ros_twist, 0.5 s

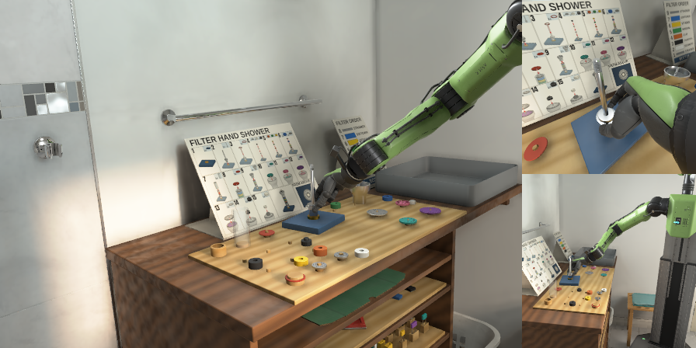R 357 -604 65, 57 -21 -79, -35 -94 0, 21, tips 14 21 124, 16 71 125, 6 44 65, -10 42 57. Base. Camera 914 514 427, -33 -92 -21, -93 35 -6

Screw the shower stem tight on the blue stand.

twist: {linear: {x: 0.004, y: 0.001, z: 0.002}, angular: {x: 0.23, y: 0.24, z: -1.42}}
gripper: {position: 0.005}
thumb: {thumb_x: 0.004, thumb_y: 0.000, thumb_z: -0.001}
index: {index_x: 0.000, index_y: 0.000, index_z: 0.000}
middle: {middle_x: 0.000, middle_y: 0.002, middle_z: -0.003}
ring: {ring_x: 0.000, ring_y: 0.002, ring_z: -0.001}
cmd_vel: {linear: {x: 0.000, y: 0.000}, angular: {z: -0.002}}
